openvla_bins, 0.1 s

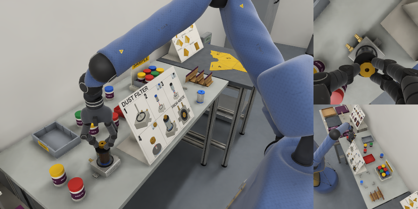R -215 148 905, -1 83 56, 99 -6 10, 18, tips 0 -21 176, 15 20 177, -15 19 178. Base. Camera 774, 1 -83 -56

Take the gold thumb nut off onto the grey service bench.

128 128 127 128 95 105 6 128 128 128 128 128 128 128 128 128 128 128 128
